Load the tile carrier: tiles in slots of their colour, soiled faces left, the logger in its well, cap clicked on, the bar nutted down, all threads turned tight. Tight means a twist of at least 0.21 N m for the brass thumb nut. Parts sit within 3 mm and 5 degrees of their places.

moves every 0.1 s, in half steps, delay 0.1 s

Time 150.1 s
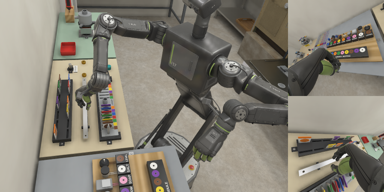C542 R446706445504600497415505552017t515531624i524563625m506563625r490540566l478540560e467629505 L570687373500600500575500567000t515458624i524450625m506450625r490458560l478460555e664646399

R412502430499438506500
R412506432499440506500
R415518434499440504500
R434536450499448504500
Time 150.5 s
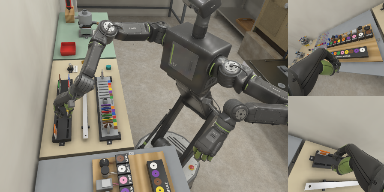C542 R427707429502600500400502508017t515531624i524563625m506563625r490540566l478540560e468636500 L570686373500600500575500567000t515458624i524450625m506450625r490458560l478460555e664646399

R466560475499464504500
R489558494497480504500
R500534500
hold
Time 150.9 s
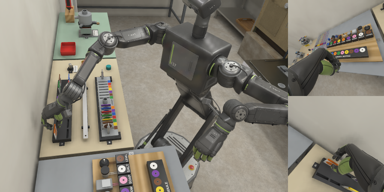C542 R418717422501600501402501479018t515531624i524563625m506563625r490540566l478540560e470647496 L570687373500600500575500567000t515458624i524450625m506450625r490458560l478460555e664646399

R502502502
hold
hold
hold
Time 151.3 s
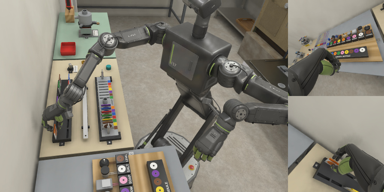C542 R418719422500600501402500479018t515531624i524563625m506563625r490540566l478540560e470648496 L570686373499600500575500567000t515458624i524450625m506450625r490458560l478460555e664646399

R499498504t500505500i500496500m500495500
hold
R499500504t500505500i500496500m500495500
Rt500505500i500495500m500495500
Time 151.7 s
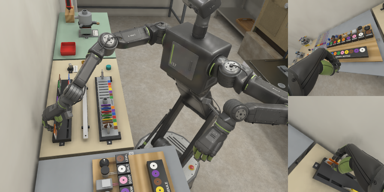C542 R418719422500600500402500479010t515535624i524559625m506559625r490540566l478540560e470648496 L570687373500600500575500567000t515458624i524450625m506450625r490458560l478460555e664646399

R502502502t500505500m500495500
Rt500505500i500495500m500495500
R501500504t500502500i500495500m500499500
R501500504t500503499i500499500m500499499
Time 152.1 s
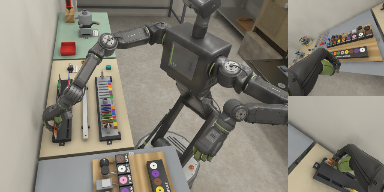C542 R418719422500600500402500479001t515538625i524555626m507554626r490540566l478540560e470648496 L570687373499600500575500567000t515458624i524450625m506450625r490458560l478460555e664646399

R501498504t500508497i499499498m500497498r500500499l501500499
R499486504500502500500t501512496i499497498m499495498r500500497l501500497
R500446502500512502500t501513496i499495498m499494498
R502408502500524502500i499494498m499494497r500500497l501500497
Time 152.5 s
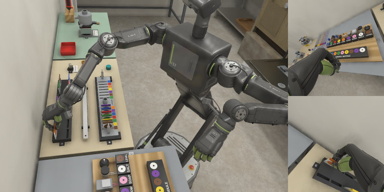C542 R417717422500600501402500481000t515540624i524555625m506555626r490540564l479540558e470648496 L570687373500600500575500567000t515458624i524450625m506450625r490458560l478460555e664646399

R512394511500542500500t501511496r500500497
R524404525502558500500r500500497l500500498
R548440548502564502500
R572476571502566502500r500500497l500500498
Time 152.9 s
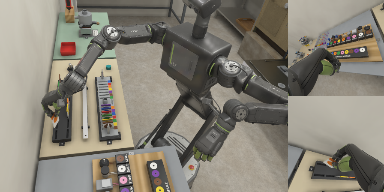C542 R421697425499600501401498516000t515540624i524555625m506554625r490540561l479540555e472637493 L570687373499600500575500567000t515458624i524450625m506450625r490458560l478460555e664646399

R583494588502566500500
R587502595502568500500r500501498l500501498
R591504595502568500500
R594504592502566498500
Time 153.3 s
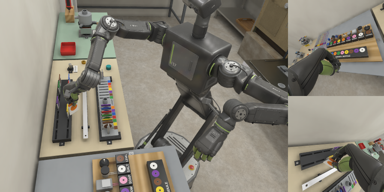C542 R439696444497600502422497562000t515540624i524555625m506554625r490540558l479540553e470629500 L570686373500600500575500567000t515458624i524450625m506450625r490458560l478460555e664646399

R592504592502566498500r500501499l500501499e490484531
R590508591502566498500e494478529
R591524587502562498500e490492529
R585542578502554498500r499501499l500501499e485514524
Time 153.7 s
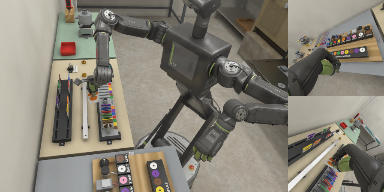C542 R459697463498600503460496592000t515540624i524555625m506554625r491541557l478541552e468625508 L570687373500600501575500567000t515458624i524450625m506450625r490458560l478460555e664646399

R559564550502534498500e487534506
R533576521e492542488
R513554507r500501499e496532487
R504522503e499512494
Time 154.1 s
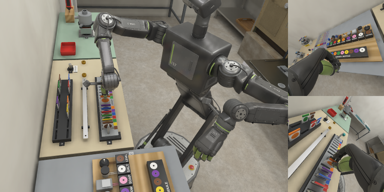C542 R470711472498600505479495598000t515540624i524555625m506554625r490542556l478542551e465630510 L570686373500600500575500567000t515458624i524450625m506450625r490458560l478460555e664646399

hold
hold
hold
hold
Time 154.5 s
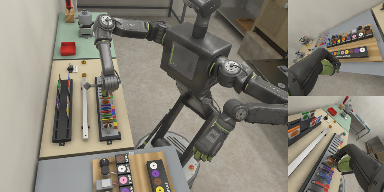C542 R470713472499600505479495598000t515540624i524555625m506554625r490543556l478542551e465632509 L570687373499600500575500567000t515458624i524450625m506450625r490458560l478460555e664646399

R497506504500496498500t500509497m500495498
R497514504499494496500t500507498i499496499m500496499
R499520504498496498500t500505498i499497499m500497499r500500501l501499501
R499524504t500504499m500498499r500500502l501499502
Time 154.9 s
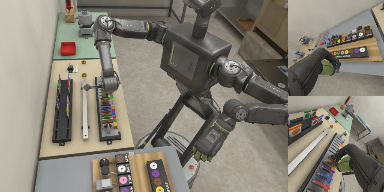C542 R470715472501600504476496597000t515540625i524555625m506554626r490543556l478542551e465633509 L570687373500600500575500567000t515458624i524450625m506450625r490458560l478460555e664646399

R500524502t500504499i499498499r500499503l501498503
R500520502498500500500t500504499r500499503
R501510506484500497500t500504499i500499500r500499503l500499503
R500500508473500493500t500503499r500499503
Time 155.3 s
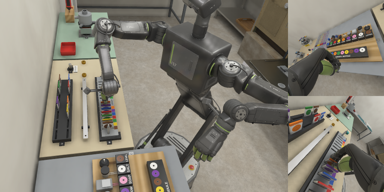C542 R469720472501600503476498597001t515539625i523555625m506554625r490541559l479540554e464636509 L570687373500600500575500567000t515458624i524450625m506450625r490458560l478460555e664646399

R500498508479500494500l500500502
Rm500499499r500500502
R500500500t500503499l501500501
hold
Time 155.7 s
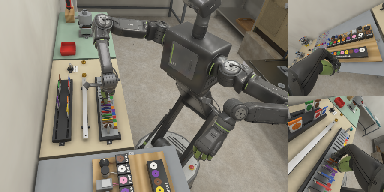C542 R470720472504599490476510597001t515538625i524555626m506555625r490541562l478540556e462635517 L570686373499600500575500567000t515458624i524450625m506450625r490458560l478460555e664646399

Rt501499500i500501500m500501500r500500501l500499501
hold
hold
Ri500501500m500501500
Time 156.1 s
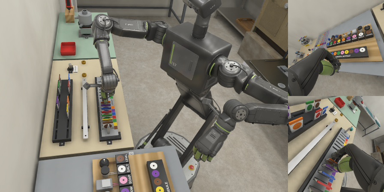C542 R470720472504599491476510597004t516537625i524556626m506555625r490541563l478539557e462635516 L570687373500600500575500567000t515458624i524450625m506450625r490458560l478460555e664646399

hold
hold
Rt499500500i500501500m500501500
hold
